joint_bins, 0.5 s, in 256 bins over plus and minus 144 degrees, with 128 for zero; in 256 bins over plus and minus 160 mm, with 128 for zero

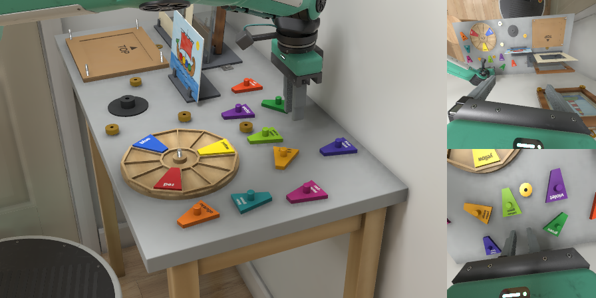R joints 104 24 -122 84 -74 66 -139, 661 -139 841, 0 0 -100, -20 98 0, 23. L joints 138 22 -99 79 -48 108 -120, 517 87 1308, 0 0 -100, 0 100 0, 110. Torso joints 554. Camera 425 -1093 1383, 9 84 -54, 99 -13 -2

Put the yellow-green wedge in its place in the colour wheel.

131 134 127 139 125 127 133 53 128 128 128 128 128 128 128 255 128
